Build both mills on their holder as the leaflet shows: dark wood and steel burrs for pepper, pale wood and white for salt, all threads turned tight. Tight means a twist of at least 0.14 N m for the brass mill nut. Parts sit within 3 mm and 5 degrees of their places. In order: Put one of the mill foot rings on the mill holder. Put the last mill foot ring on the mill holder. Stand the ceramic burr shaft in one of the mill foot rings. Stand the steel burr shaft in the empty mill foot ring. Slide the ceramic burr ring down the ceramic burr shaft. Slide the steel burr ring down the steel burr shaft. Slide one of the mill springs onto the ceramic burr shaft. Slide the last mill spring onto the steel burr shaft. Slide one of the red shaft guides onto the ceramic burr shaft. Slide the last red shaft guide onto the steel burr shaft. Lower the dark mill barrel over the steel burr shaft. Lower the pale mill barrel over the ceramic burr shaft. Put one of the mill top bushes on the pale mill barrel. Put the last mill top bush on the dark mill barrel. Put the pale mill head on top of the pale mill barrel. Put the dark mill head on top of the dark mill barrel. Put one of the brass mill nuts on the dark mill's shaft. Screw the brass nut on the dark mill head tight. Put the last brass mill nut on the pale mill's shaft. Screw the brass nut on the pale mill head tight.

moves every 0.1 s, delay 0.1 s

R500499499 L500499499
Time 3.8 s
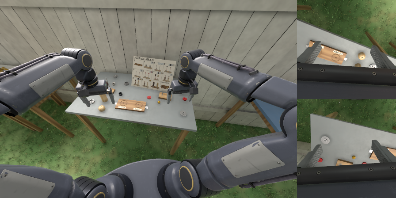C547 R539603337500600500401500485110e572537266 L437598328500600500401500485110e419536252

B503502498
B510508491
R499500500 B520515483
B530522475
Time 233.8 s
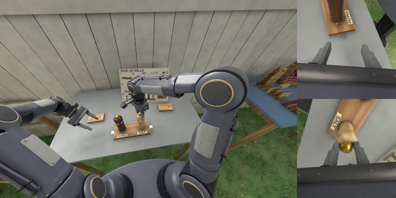C547 R484631335500600500424500565034e541539291 L412645326570570488483500402067e397556276

R501499499500489500500
R501499499
R501499499500501500466
hold
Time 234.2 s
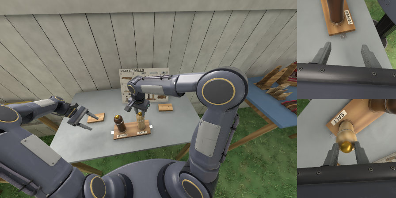C547 R484631335500600500409500542034e542540293 L412645326570570488483500402067e397556276

hold
hold
hold
hold
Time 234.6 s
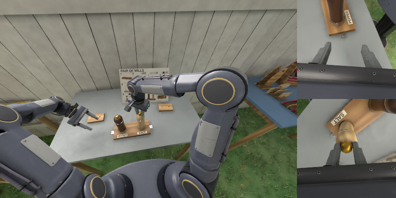C547 R484631335500600500410500543023e542540293 L412645326570570488483500402067e397556276

hold
hold
R501500499500509500500
R501500499500518500500
R501500499500522501500
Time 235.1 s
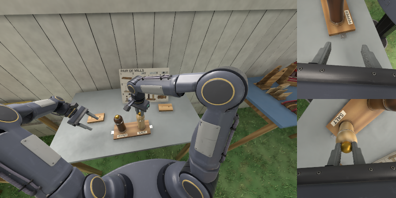C547 R484631335500600500414500551023e541540292 L412645326570570488483500402067e397556276

R501500499500522501500
R501500499500522500500e499500499
R501500499500521500500
R501500499500514500500
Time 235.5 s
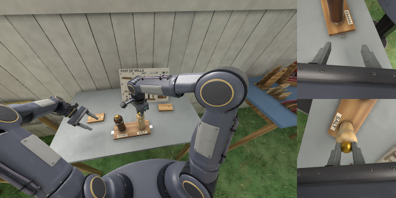C547 R484631335500600500435500576023e540539291 L412645326570570488483500402067e397556276

hold
hold
R501500499500507500500
R501500499500514500500
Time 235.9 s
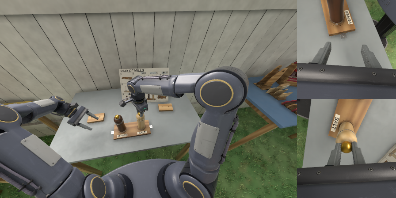C547 R484631335500600500442500582023e540539291 L412645326570570488483500402067e397556276

R501500499501517500500
R501500499500517500500
R502500499500511500500
hold
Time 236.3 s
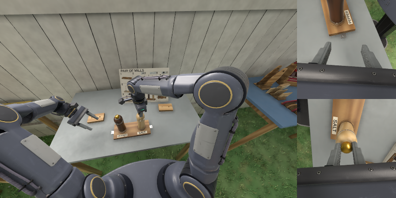C547 R484631335500600500461500592024e539539290 L412645326570570488483500402067e397556276

hold
R502500499500502500514
hold
R501500499500501500500
hold
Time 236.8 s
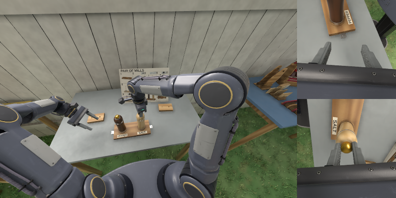C547 R484631335500600500462500593024e539539289 L412645326570570488483500402067e397556276

hold
hold
R501498500
R501495500
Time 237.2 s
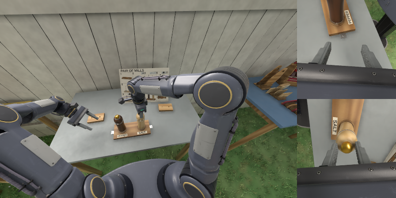C547 R484631335500600500463500593038e539539290 L412645326570570488483500402067e397556276

R502492499
R503486499
R505482500
R514484502
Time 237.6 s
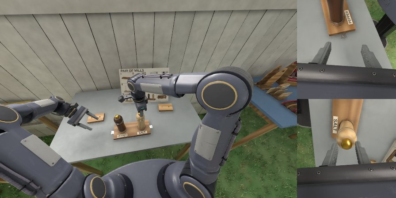C547 R485627335500600500463500593038e540538288 L412645326570570488483500402067e397556276

R524489505
R536498508
R546505510
R551509511
